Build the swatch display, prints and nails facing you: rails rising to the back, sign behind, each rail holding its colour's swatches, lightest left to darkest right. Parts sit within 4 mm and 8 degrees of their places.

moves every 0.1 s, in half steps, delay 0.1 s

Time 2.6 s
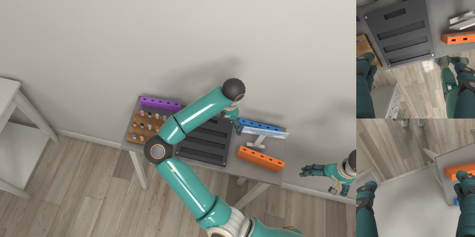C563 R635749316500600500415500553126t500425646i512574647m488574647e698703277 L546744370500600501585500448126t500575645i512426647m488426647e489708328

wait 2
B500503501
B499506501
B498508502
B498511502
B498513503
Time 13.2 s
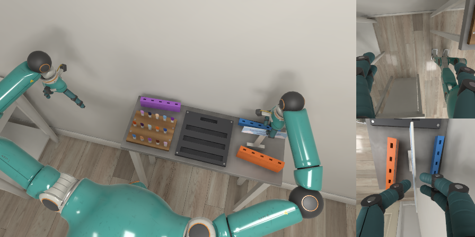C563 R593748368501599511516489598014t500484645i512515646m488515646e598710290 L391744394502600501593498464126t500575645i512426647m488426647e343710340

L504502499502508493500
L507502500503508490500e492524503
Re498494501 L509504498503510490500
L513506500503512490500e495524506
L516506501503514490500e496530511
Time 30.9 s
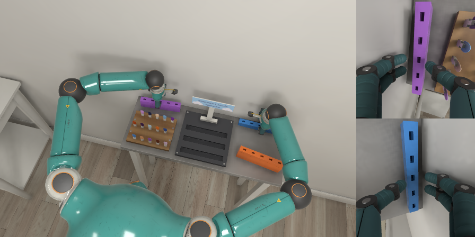C563 R600784392509595531524468592030t500476645i512523647m488522646e597725299 L485780418505597525483525405030t500524646i512477647m488477647e409716385

R501500502
R500498500500500500500
hold
R500510500
R500524500
R500532500
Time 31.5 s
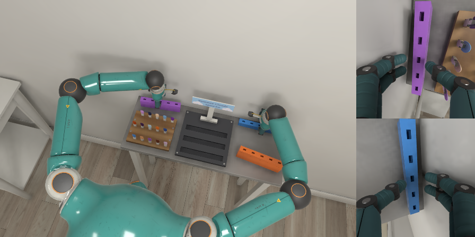C563 R600786392509595531525467591030t500476645i512523647m488522646e597725299 L485780418505597525482525405030t500524646i512477647m488477647e409716386

R500528500500500497500
R500526500
R500528500500500500500
R500520500
hold
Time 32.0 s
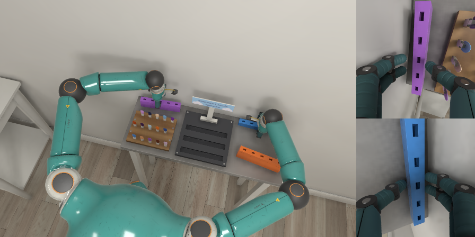C563 R600793392510594531525467591030t500476645i512523647m488523646e597729300 L485780418505597525482525405030t500524646i512477647m488477647e409716386

hold
Rt500502500i500498500m500499500
Rt500505500i500495500m500495500
R500502500i500495500
Rt500505500i500495500m500495500
Rt500502499i500498499m500499499
Rt500507497i500495498m500495498
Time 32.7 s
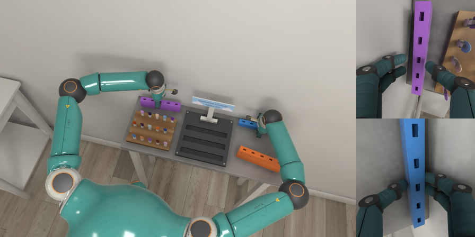C563 R600794392510594532525467591023t500480646i512520647m488520647e597729300 L485780418505597525482525405030t500524646i512477647m488477647e409716386

Rt500512495i500491496m500491496
Rt500514495i500489497m500489497
Ri500490497m500490497
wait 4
R500498500
R500492500
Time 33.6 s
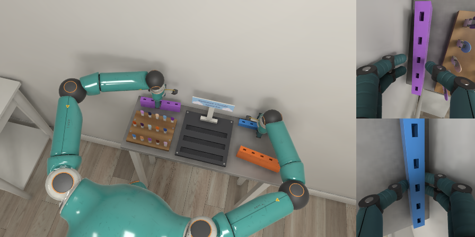C563 R600794392510594531525467591020t500481645i512518646m488518646e597729300 L485780418505597525482525405030t500524646i512477647m488477647e409716386

R500472497498490497500
R498444494494474495500
R495420486490460490500
R489406479486448488500
R474414470485438487500
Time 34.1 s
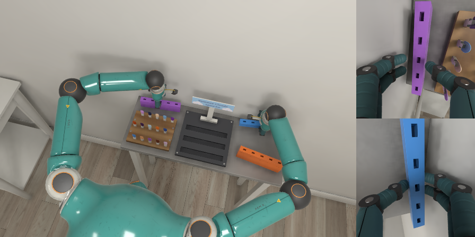C563 R599784390508595529508471595020t500481645i512518646m488518646e597725299 L485780418505597525482525405030t500524646i512477647m488477647e409716386

R457430457483430488500e501464484
R441460447483426491500e503468478
R429482441483424491500
R422500439484426492500
R417510438485426494500
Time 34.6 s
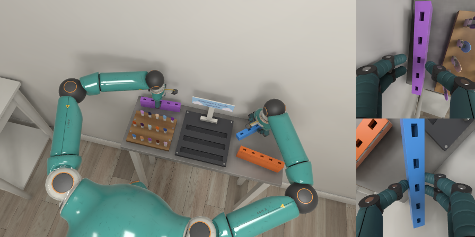C563 R587768378504598518446487583020t500481645i512518646m488518646e598717294 L485780418505597525483525405030t500524646i512477647m488477647e409716385

R416512441485426494500
R416512446482424493500
R416512456485422497500
R418512465486422501500e491498525
R421512473486422505500
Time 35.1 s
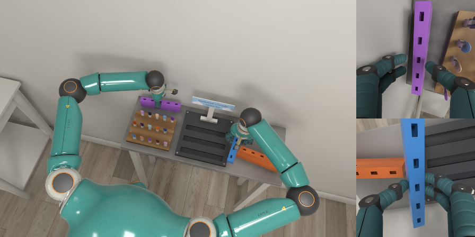C563 R564771363501600506404500528020t500481645i512518646m488518646e598717294 L485780418505597525482525405030t500524646i512477647m488477647e409716386

R421512483488422507500
R424512493489422509500
R426512499486420508500
R431514503486422508500
R436520502489424509500e467518558
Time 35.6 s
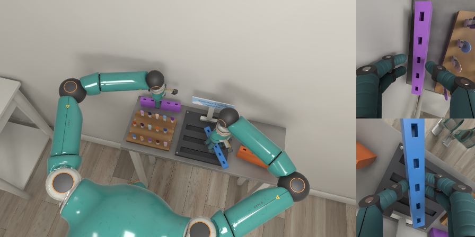C563 R543775358496600492410493457020t500481645i512518646m488518646e593720306 L485780418505597525482525405030t500524646i512477647m488477647e409716386

R453530501491426512500e473520544
R470538500491426515500
R487546503491432517500
R494550502492436516500
R500534503496456511500
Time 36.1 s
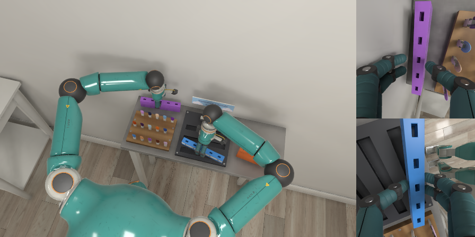C563 R532783358495598479458479412020t500481645i512518646m488518646e587727317 L485780418505597525482525405030t500524646i512477647m488477647e409716385

R498514501
R500502500500496500500
hold
hold
R501502502
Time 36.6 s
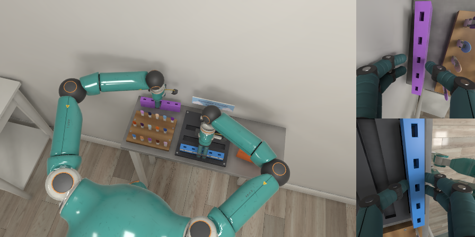C563 R532788359495597476478475406020t500481645i512518646m488518646e586731318 L485780418505597525482525405030t500524646i512477647m488477647e409716385

R504506502497500500500
R503508500496500501500
R500508500
R500508500
R500512500
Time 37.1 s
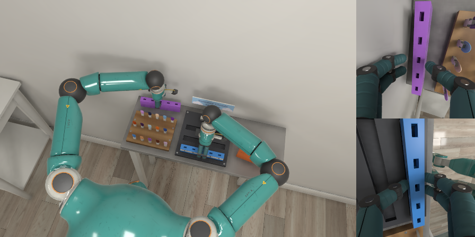C563 R532790359494596474478473406020t500481645i512518646m488518646e586732319 L485780418505597525482525405030t500524646i512477647m488477647e409716385

R500510500
hold
hold
L499518498
R501502502t500509497i500493498m500493498 L497534500t500495500i500505500m500505500
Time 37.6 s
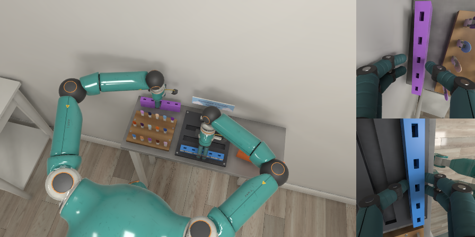C563 R532791359495596474478474406020t500481645i512518646m488518646e586733319 L485780418505597525483525405030t500524646i512477647m488477647e409716385

R501504502t500503499i500498499m500498499 L497542500t500494500
Rt500499500i500501500m500501500 L500538500t500494500i500505500m500505500
Rt500498500i500502500m500502500 L500524500t500494500i500506500m500506500
R502500499t500499500i500499500m500499500 Lt500497499i500503499m500503499
R508482497t500498500i500501500m500501500 Lt500493497i500507497m500506497
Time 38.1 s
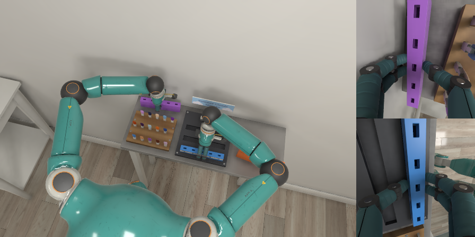C563 R533791359495596474478474406023t500480645i512520646m488521646e586733319 L485788418505597525482525405021t500519646i512480647m488481647e409720386

R518462491502502499500t500497500i500501500m500501500 L500498500t500489495i500510496m500510496
R544456479503504498500e529466460 L499470498t500488495i500510496
R572462465504506499500i500501500e544466433 L499438496
R588466460504508499500t500499500i500501500m500501500e548470418 L503410488i500509497
R593466461504508499500i500501500m500501500e542472414 L507402480499496498500
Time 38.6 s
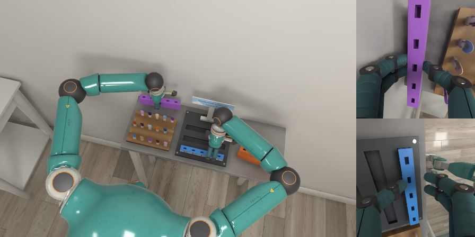C563 R544783354495597477474477406028t500477645i512522647m488522646e592727310 L485780417505597524483525405020t500519645i512482646m488482646e409717386

R597468468506506498500i500501500e533474419 L515418471496480498500
R600468479506506498500m500501500e525478428 L523446464495462496500
R601466490506508498500e516476439 L532468460492442493500
R603468499503508498500 L534486459491428492500
R603468509503506498500 L537496456490420490500
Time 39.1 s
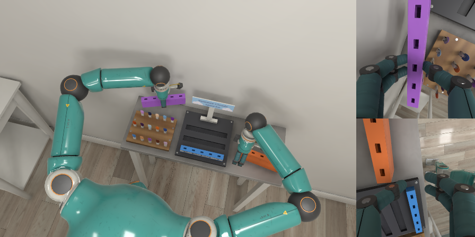C563 R571774348494598483467482407029t500477645i512523647m488523646e600720290 L490764408502598521516520403020t500519645i512482646m488482646e414708384

R598472515506506498500 L539508452488420491500
R588478516506506498500 L542512450490420493500
R573490512503506498500 L545512450491420492500
R543514507 L545514453490420490500e542500493
R518532504502500499500 L544514456490420490500e541498491
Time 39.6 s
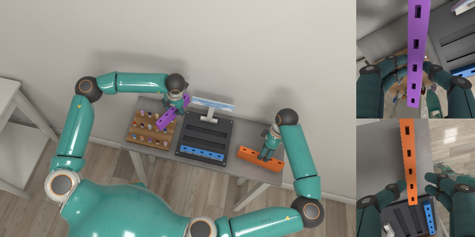C563 R594768351494599486462485409029t500477645i512523647m488523646e601719285 L501766395498599511578509438020t500519645i512482646m488482646e426708382

R504526502 L544512459492420493500
L548512461493420498500
L548514463493420500500
L549514465494418505500
L548512468493418508500
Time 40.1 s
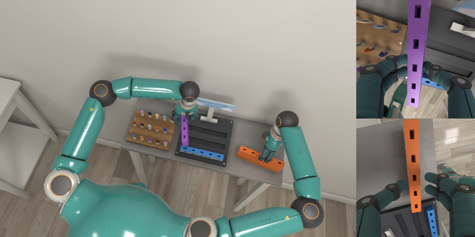C563 R595773351495599487463486408029t500477645i512523647m488523646e601720285 L513770384496600501600504507020t500519645i512482646m488482646e439708379

L550512469493420508500
L549512472495420506500
L548514473495420506500
L549514475493420508500
L547514476492422506500
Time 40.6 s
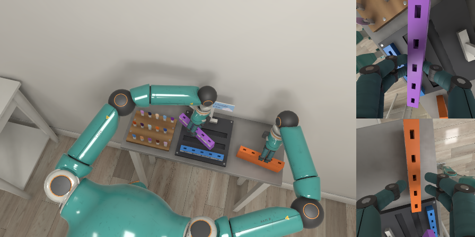C563 R595773351495599487463486408029t500477645i512523647m488523646e601720285 L526774376492599490568513572020t500519645i512482646m488482646e455712372

L541514478494430505500
L531520484496442505500
L520532490498464504500
L511538494
L504526499
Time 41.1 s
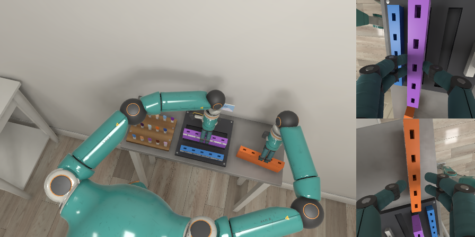C563 R595773351495599487463486408029t500477645i512523647m488523646e601720285 L535780371494598482524519595020t500519645i512482646m488482646e465717366

L500510500
hold
hold
L500500503499500498500
L498504504
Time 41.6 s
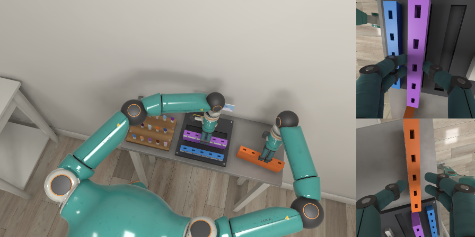C563 R595773351495599487463486408029t500477645i512523647m488523646e601720285 L535783371494598482524519595020t500519645i512482646m488482646e465719367

L498506504499500498500
L498506501
L500508500
L500510500
L500508500
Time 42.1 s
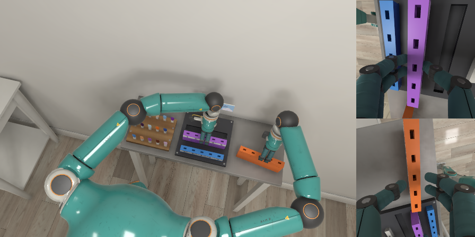C563 R595773351495599487463486408029t500477645i512523647m488523646e601720285 L535785372495598481524519595020t500519645i512482646m488482646e464720367

hold
hold
hold
R499516498 L500502500
R499534498t500503500i500496500m500496500 L500506500t500491497i500506498m500507498
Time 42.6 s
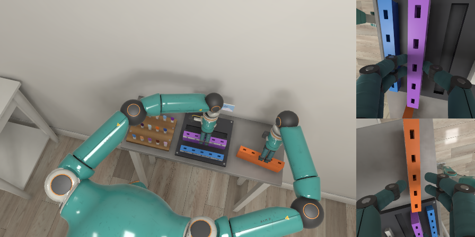C563 R595773351495599487463486408029t500477645i512523647m488523646e601720285 L535786372495598482524519595019t500519645i512482646m488482646e464720367

R500540500t500504500i500495500m500495500 L500508500t500497499i500502499m500502499
R498536501i500495500 Lt500501500i500499500m500499500
R498522501t500504500i500495500m500495500 Lt500502500i500498500m500498500
Rt500499500i500499500m500499500 L500498500499502498500t500503500i500497500m500497500
Rt500504499i500496499m500497499 L498484501501520489500i500498500
